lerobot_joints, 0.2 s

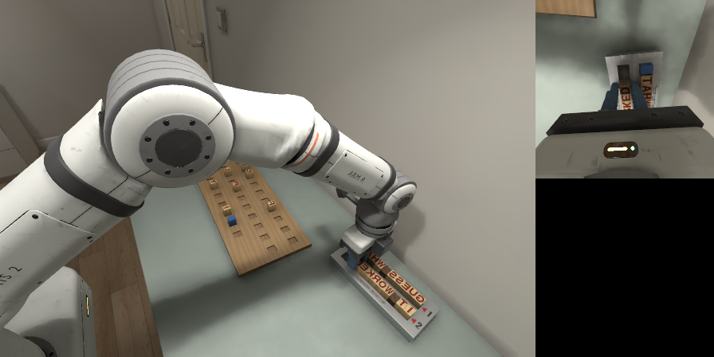R joints 7 51 76 0 53 78, 711 -82 889, 1 0 -100, 100 9 1, 23. Torso joints 510. Base. Camera 360 -267 1417, 39 65 -65, 87 -50 1
{"j1.pos": 7.2, "j2.pos": 51.0, "j3.pos": 75.7, "j4.pos": 0.0, "j5.pos": 52.9, "j6.pos": 77.9, "grip.pos": 21, "t1.pos": 510.5, "forward.pos": 0.0, "left.pos": 0.0, "turn_left.pos": 0.0}

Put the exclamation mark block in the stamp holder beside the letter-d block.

{"j1.pos": 5.6, "j2.pos": 47.2, "j3.pos": 78.9, "j4.pos": 0.0, "j5.pos": 53.5, "j6.pos": 79.8, "grip.pos": 24, "t1.pos": 510.6, "forward.pos": -0.2, "left.pos": 0.0, "turn_left.pos": 0.0}
